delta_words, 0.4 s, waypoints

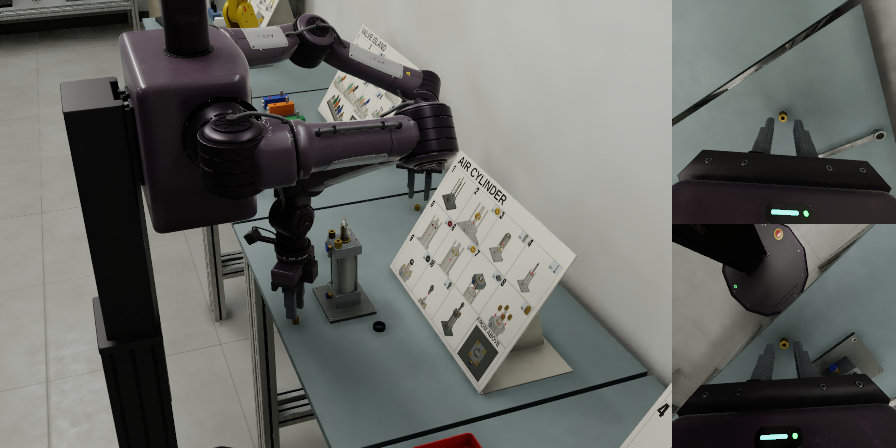R -82 928 1213, 0 100 0, 33 0 94, 27. L 203 920 1660, 0 100 -1, 96 0 -28, 27. Base. Camera 966, 0 52 86, 100 0 0

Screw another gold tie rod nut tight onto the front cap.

R right 1 down 20 cw 2 L right 0 tipaway 0 B500500500
